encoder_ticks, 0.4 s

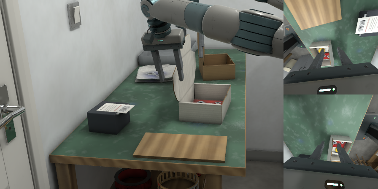R joints 120 34 -115 76 -49 81 -48, 683 -199 180, -3 31 -95, -99 11 7, 56. L joints 110 22 -99 60 -56 92 -57, 718 112 181, -10 -30 -95, 99 -11 -7, 56. Torso joints 524. Base. Camera 499 1318 543, 25 -91 -32, -97 -24 -7
3418,2437,742,2915,1494,2965,1505,56,3298,2298,925,2731,1407,3089,1405,56,524,0,0,2048

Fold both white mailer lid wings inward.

3417,2437,742,2912,1495,2966,1503,0,3297,2296,925,2727,1408,3092,1404,0,524,0,0,2048
